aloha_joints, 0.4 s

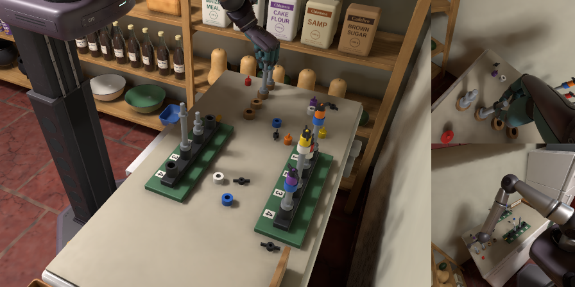R joints -14 73 41 96 59 -54 -55, 494 334 133, 3 0 -100, 100 5 3, 3, tips 15 34 124, 15 61 125, 7 44 74, -10 40 66, -21 39 59. Torso joints 932. Base. Camera 870 -681 739, -36 66 -66, 88 48 0
[-0.236, 1.278, 0.719, 1.669, 1.023, -0.950, -0.957, 0.04, 0.015, 0.034, 0.124, 0.015, 0.061, 0.125, 0.007, 0.044, 0.074, -0.010, 0.040, 0.066, -0.021, 0.039, 0.059, 0.932, 0.000, 0.000, 0.000]

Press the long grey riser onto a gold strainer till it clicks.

[-0.230, 1.257, 0.726, 1.683, 1.038, -0.951, -0.966, 0.00, 0.015, 0.040, 0.123, 0.016, 0.054, 0.124, 0.007, 0.044, 0.073, -0.010, 0.040, 0.064, -0.021, 0.039, 0.059, 0.932, 0.000, 0.000, 0.000]
